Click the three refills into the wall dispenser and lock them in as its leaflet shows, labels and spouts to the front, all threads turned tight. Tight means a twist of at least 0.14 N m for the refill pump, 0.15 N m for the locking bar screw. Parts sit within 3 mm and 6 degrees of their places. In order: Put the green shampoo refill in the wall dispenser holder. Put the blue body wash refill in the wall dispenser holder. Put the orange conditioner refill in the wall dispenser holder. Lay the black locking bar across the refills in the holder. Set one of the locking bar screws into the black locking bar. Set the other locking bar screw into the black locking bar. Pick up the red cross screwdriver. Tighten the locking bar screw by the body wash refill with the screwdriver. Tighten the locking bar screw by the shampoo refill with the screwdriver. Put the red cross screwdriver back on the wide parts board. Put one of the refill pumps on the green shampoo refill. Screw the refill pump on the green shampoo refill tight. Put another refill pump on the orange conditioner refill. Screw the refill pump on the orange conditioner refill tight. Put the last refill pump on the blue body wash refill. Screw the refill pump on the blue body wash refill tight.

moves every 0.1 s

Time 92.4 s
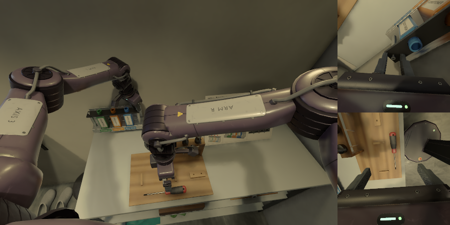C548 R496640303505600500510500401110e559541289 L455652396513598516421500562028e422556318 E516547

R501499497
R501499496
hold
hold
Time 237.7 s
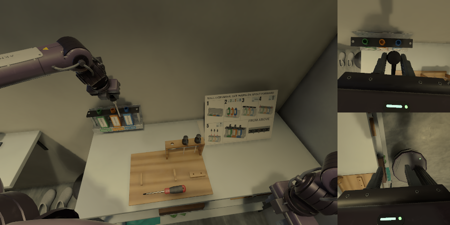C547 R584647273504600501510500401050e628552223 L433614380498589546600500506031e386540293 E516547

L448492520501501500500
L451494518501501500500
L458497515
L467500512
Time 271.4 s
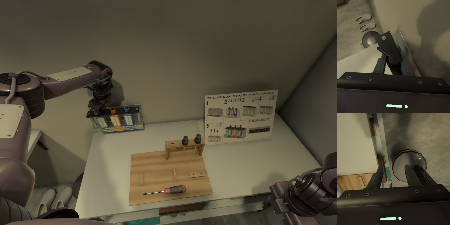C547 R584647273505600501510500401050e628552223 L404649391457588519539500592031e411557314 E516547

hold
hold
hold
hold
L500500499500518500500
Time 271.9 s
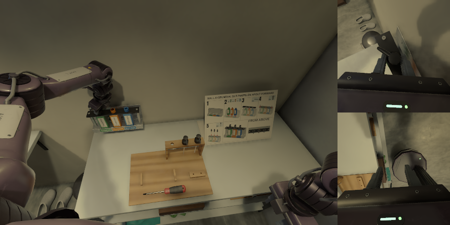C547 R584647273504600501510500401050e627552223 L404649391457588520543500590031e411557314 E516547

L500500500500537500500
L500500500500548500500
L501500500500554500500
L501500500500556500500
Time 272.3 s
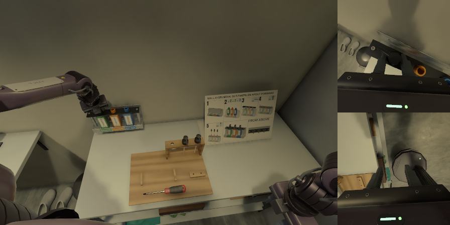C547 R584647273505600501510500401050e628552223 L405649392483588544593500537031e392553302 E516547

L502501499500557500500e478495478
L502501499499557500500
L502500499499557500500
L502501498500554500500
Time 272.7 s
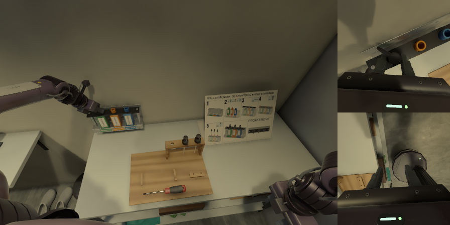C547 R584647274505600501510500401050e628552224 L405650392523588541588499453031e387552295 E516547

L502500498500548500500e517509521
L502500498500535500500
L502500498501521500500
L501500498501510500500
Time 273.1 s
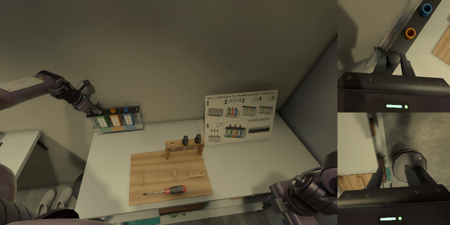C547 R584647273505600501510500401050e628552223 L405649391539588527558500419031e392554301 E516547

L501500498500504500515
hold
hold
hold
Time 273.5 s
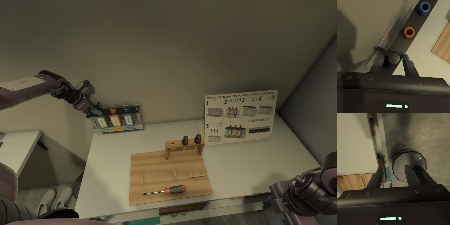C547 R584647273505600501510500401050e628552223 L406650391539588526556499417046e393554302 E516547

hold
hold
L501498499500497501500
L500499499500482501500
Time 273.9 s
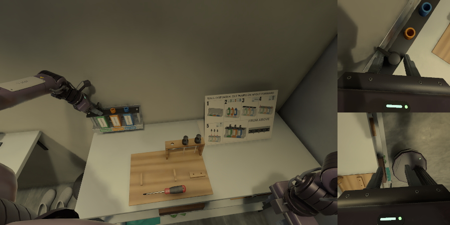C548 R584647273505600501510500401050e628552223 L406650391537588528561500421046e393554302 E516547

L500499499500465500500
L499498499500453500500
L499497499501446500500
L499499499501443500500
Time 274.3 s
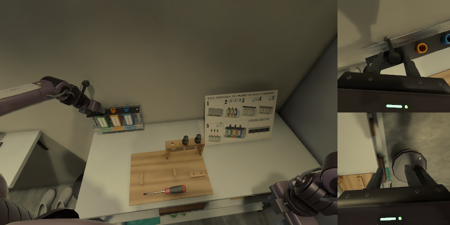C547 R584647274505600501510500401050e628552223 L405650392509588546598500483046e386555293 E516547

L499499500500443500500e512501515
L499499500500443501500
L499499500500443501500
L498500498500446501500
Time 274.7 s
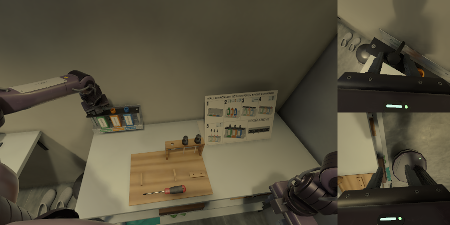C547 R584647273505600501510500401050e628552223 L404650392471588536577500563046e394557302 E516547

L498498497500452501500
L499498496500465500500
L500499496500479500481
L499499496500489500500
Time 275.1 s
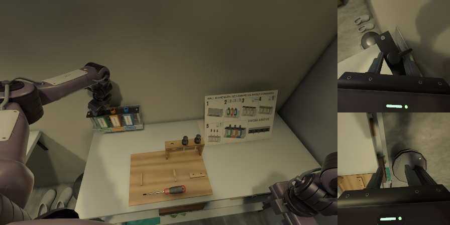C548 R583647273504600501510500401050e627552222 L404650391457588520541500591046e408561312 E516547

L499499498500496500500
hold
hold
hold
hold
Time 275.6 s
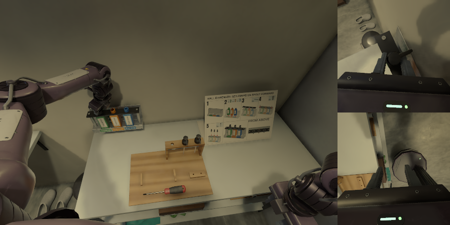C547 R584647273504600501510500401050e628552223 L404650391457588519539500592031e409561313 E516547

hold
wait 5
L500499499500517500500e486494493
L500499499500535500500
L500500499500547500500
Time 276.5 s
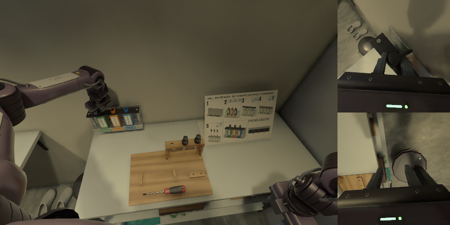C548 R583647273504600501510500401050e627552223 L404650391466588533569500572031e401559308 E516547

L500500499499553500500
L501500499499555500500
L502500499500555500500
L502500499500555500500
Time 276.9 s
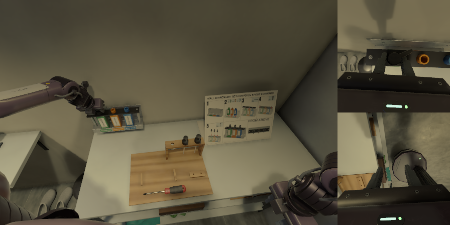C547 R584647274505600501510500401050e628552223 L405650392502588547600500498031e386556295 E516547

L502500498500555500500e499496499
L502500498500553500500
L502500497500547501500
L501499497500534501500
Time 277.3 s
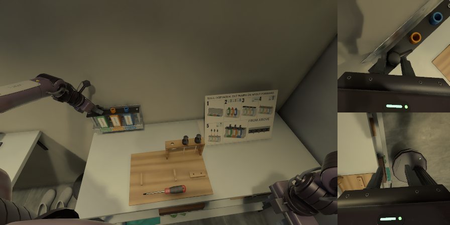C547 R584647274505600501510500401050e628552223 L406650391533588534572499430031e389554297 E516547

L501499498500520500500
L501499498500509500500
L500499498500503501515
hold
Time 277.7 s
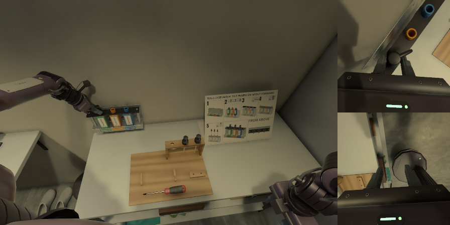C547 R584647273505600501510500401050e628552223 L405650391537588529562500421031e392555300 E516547

hold
L500499498500500500500
hold
L501499499
